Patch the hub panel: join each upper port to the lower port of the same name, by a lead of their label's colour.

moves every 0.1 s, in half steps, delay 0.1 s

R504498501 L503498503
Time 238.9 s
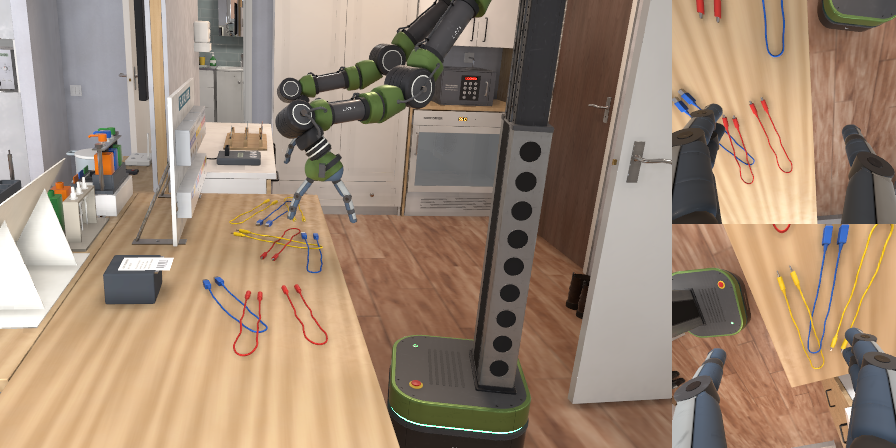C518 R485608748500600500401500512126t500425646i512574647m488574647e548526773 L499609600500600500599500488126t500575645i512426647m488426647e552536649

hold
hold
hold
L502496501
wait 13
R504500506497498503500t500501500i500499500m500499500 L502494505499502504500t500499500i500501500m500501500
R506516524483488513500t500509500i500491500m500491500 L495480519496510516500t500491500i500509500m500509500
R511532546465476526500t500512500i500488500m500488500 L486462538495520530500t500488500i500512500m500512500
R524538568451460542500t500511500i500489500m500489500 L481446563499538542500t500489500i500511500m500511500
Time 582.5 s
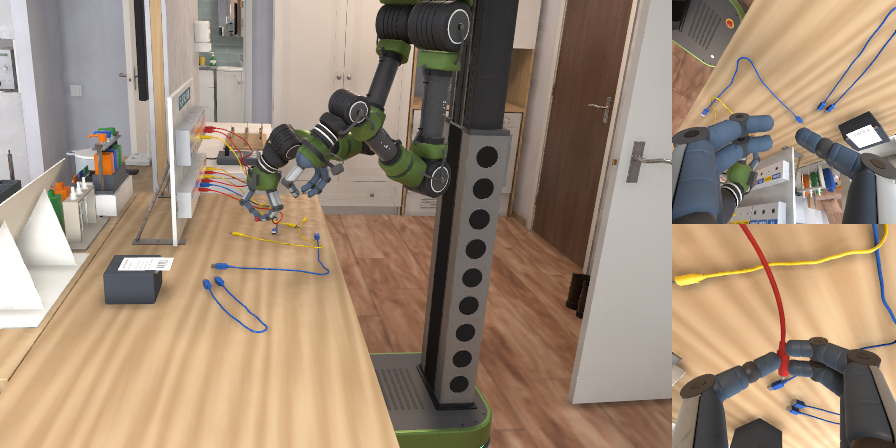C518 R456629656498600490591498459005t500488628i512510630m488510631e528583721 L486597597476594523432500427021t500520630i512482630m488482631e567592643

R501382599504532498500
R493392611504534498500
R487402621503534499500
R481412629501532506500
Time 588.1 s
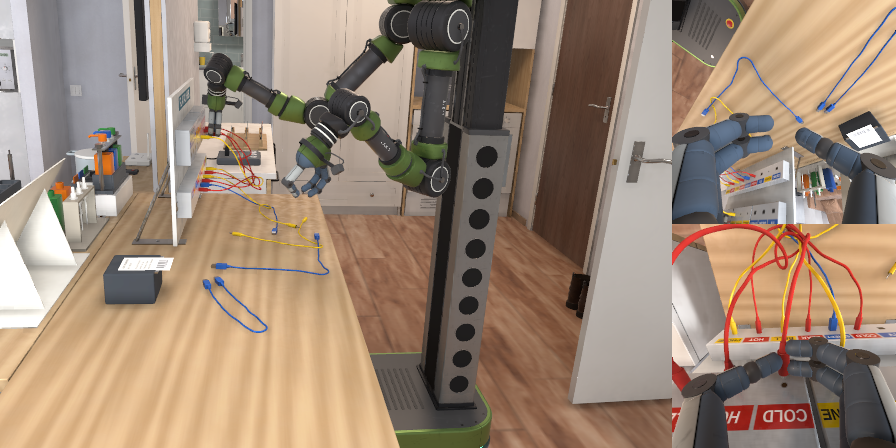C518 R406593756493600498517500401003t500490627i512510631m488510631e493570747 L486597597476594523432500427021t500520630i512482630m488482631e567592643

R499494502501498498500
R496490499502496497500t500510494i500490494m500489494
R491492499t500509495m500490495
R491496499t500508496i500491495m500491495
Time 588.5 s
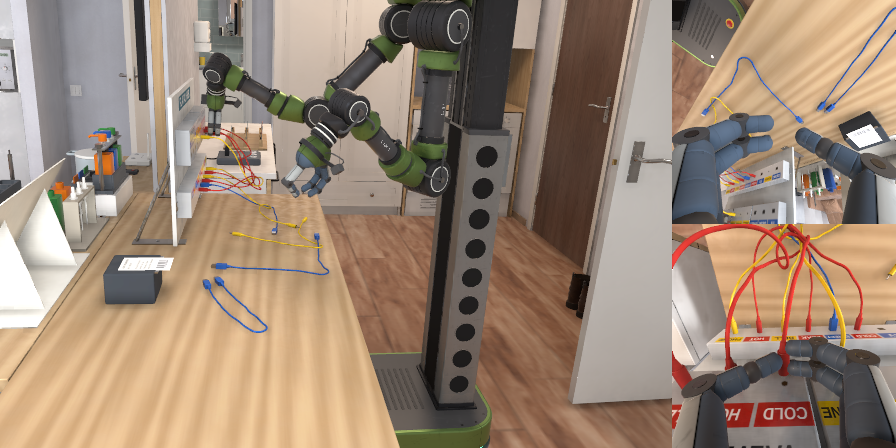C518 R405593756494600499518500402003t500490627i512510631m488510631e492569747 L486596597476594523432500427021t500520630i512482630m488482631e567592643

R493502500
R494504501t500507496i500492495
R497504501m500492495
R497502501
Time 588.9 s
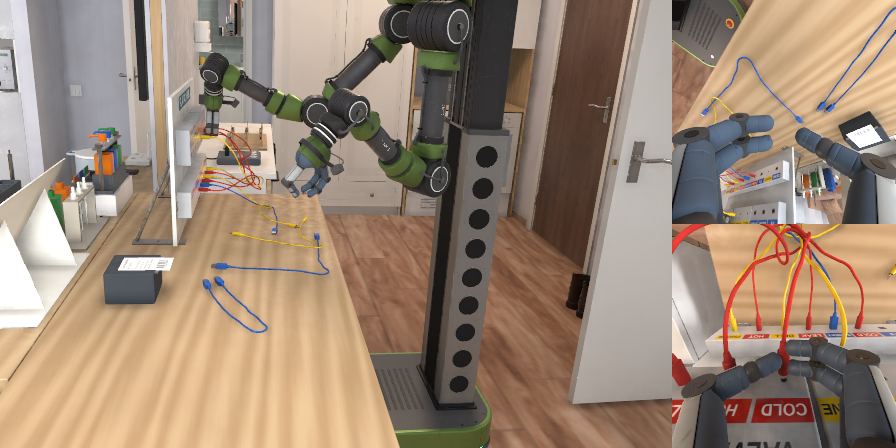C518 R404593756494600499519500402003t500489627i512510631m488510631e491568747 L486597597476594523432500427021t500520630i512482630m488482631e567592643

R497500501
R496498499
R494496498
R491496499
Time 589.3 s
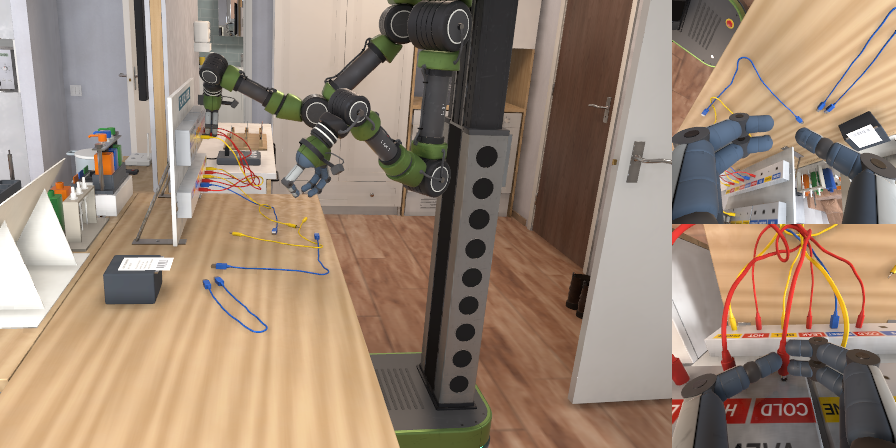C518 R403593756494600499519500402003t500489627i512510631m488510631e490567747 L486596597476594523432500427021t500520630i512482630m488482631e567592643

Ri500492496
hold
hold
hold
R500498500
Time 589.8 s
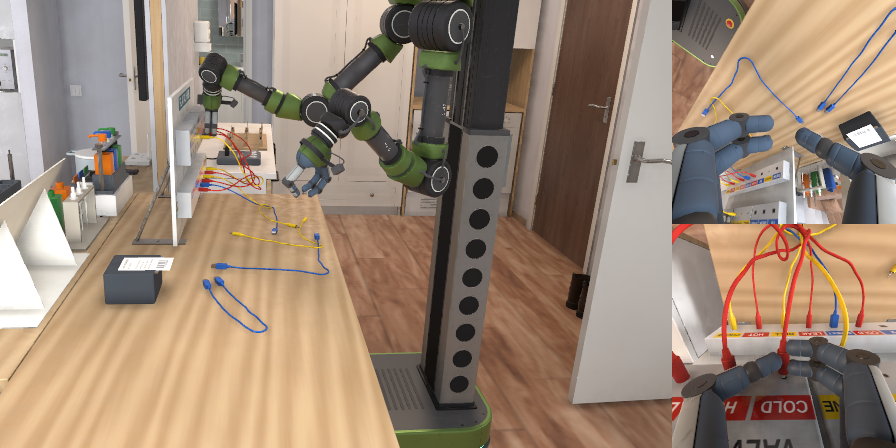C518 R403593756495600499519500402003t500489627i512510631m488510631e490567747 L486596597476594523432500427021t500520630i512482630m488482631e566592643

R506500502
R515500503
R522500503
R524498504
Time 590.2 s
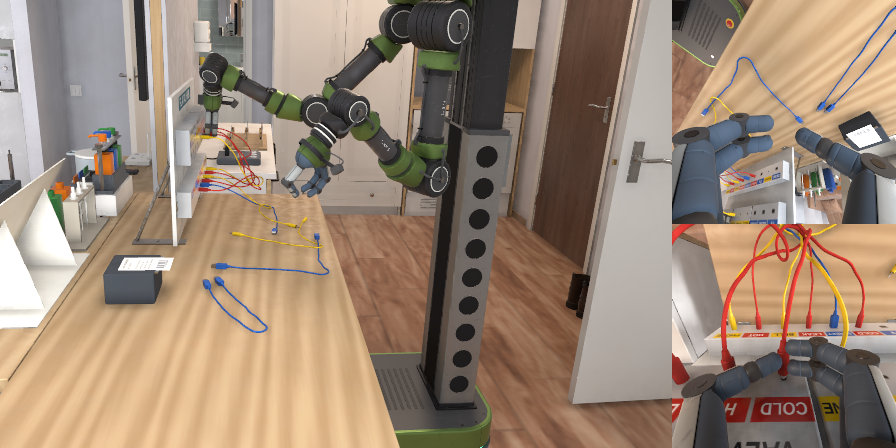C518 R403593756494600499519500402003t500489627i512510631m488510631e490567747 L486597597476594523432500427021t500520630i512482630m488482631e566592643

R522498503
hold
hold
hold
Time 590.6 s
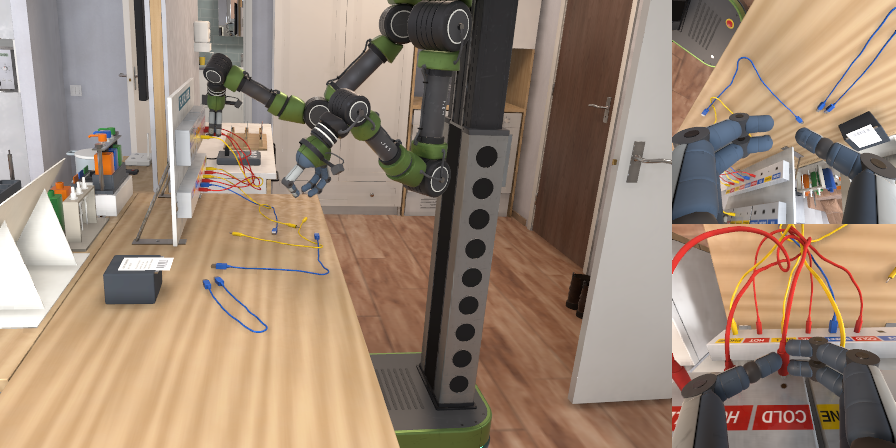C518 R406593756494600499519500402003t500489627i512510631m488510631e493569747 L486596597476594523432500427021t500520630i512482630m488482631e567592643

hold
hold
hold
R496494499
R491492499499500497500
